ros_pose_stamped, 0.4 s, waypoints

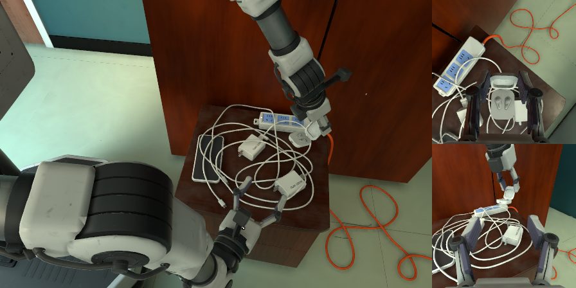R 604 51 559, 41 91 -1, 91 -41 -1, 72. L 732 276 552, 38 26 -89, 57 -82 1, 43. Camera 549 -304 1176, -9 60 -79, 99 15 0
right_pose: {position: {x: 0.6043, y: 0.0506, z: 0.5593}, orientation: {x: -0.598, y: -0.382, z: -0.591, w: 0.385}}
right_gripper: {position: 0.0720}
left_pose: {position: {x: 0.7318, y: 0.2760, z: 0.5523}, orientation: {x: -0.927, y: -0.292, z: -0.227, w: 0.068}}
left_gripper: {position: 0.0433}

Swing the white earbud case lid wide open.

right_pose: {position: {x: 0.6045, y: 0.0509, z: 0.5594}, orientation: {x: -0.597, y: -0.382, z: -0.591, w: 0.385}}
left_pose: {position: {x: 0.7216, y: 0.3326, z: 0.5161}, orientation: {x: -0.826, y: -0.481, z: -0.247, w: 0.160}}
left_gripper: {position: 0.0344}
